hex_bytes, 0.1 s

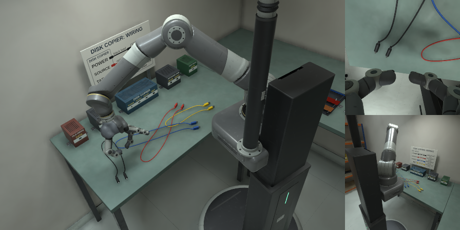R -300 956 855, 18 97 -14, 64 -1 77, 22, tips 0 -24 158, 30 125 156, 0 21 160, -30 125 156. Base. Camera 1082, -6 67 74, 100 9 0

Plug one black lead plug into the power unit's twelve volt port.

80A7018838087D7955DB4800800800800800800800800800800800800800800800
